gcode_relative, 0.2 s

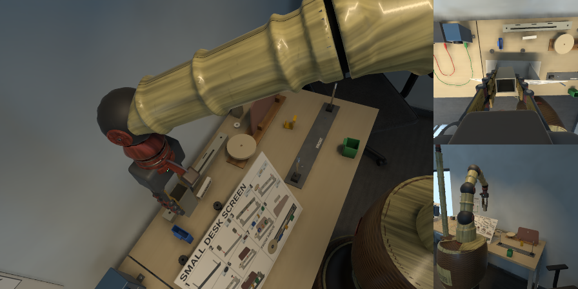R 593 277 395, 1 0 -100, 2 -100 0, 41. Base. Camera 306 396 929, 43 -42 -80, -83 -53 -18

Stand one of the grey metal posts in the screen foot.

G91 G1 X-34.4 Y-43.6 Z-10.1 A0.0 B0.1 C-0.2 S30.3
